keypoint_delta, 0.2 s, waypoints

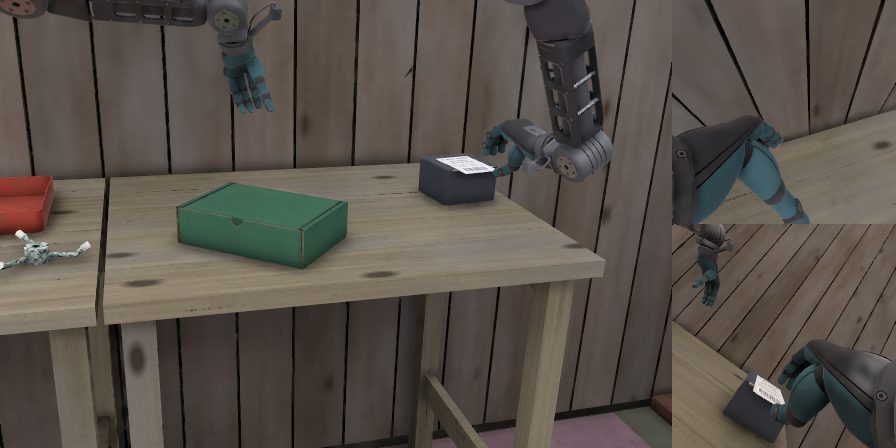R 308 349 1338, -29 70 65, -28 -71 65, 29, tips 15 25 124, 21 69 125, 4 69 125, -12 70 121. L -142 278 1459, 37 93 -2, 34 -16 -93, 96, tips 15 12 123, 21 -106 124, 4 -106 125, -12 -107 122. Base. Camera 458, 1 34 94, 100 -3 0

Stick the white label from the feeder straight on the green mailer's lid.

R499509506499497504502503498t501506499i500496500m500498500r500498500 Lt500500500i500500500m500501501r500501500 B500500500
